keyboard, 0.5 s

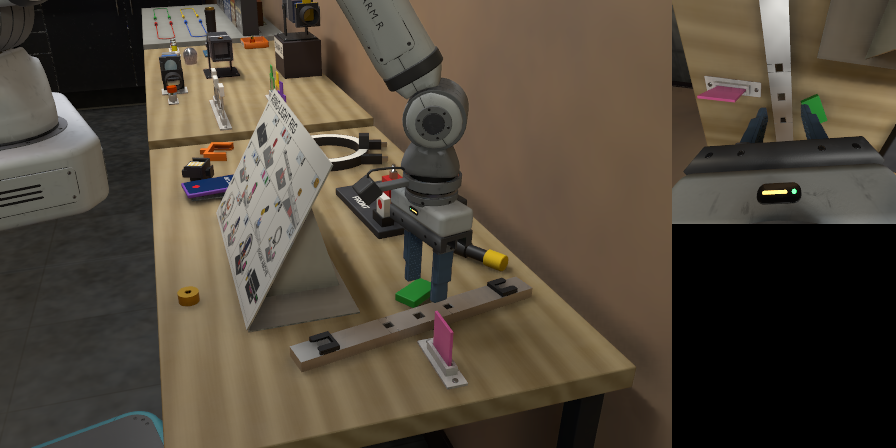R 106 441 725, -2 100 1, -47 -1 89, 48. Base. Camera 1220, -1 44 90, 100 2 0

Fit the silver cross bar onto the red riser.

> a5 f9 s6 e1 l1
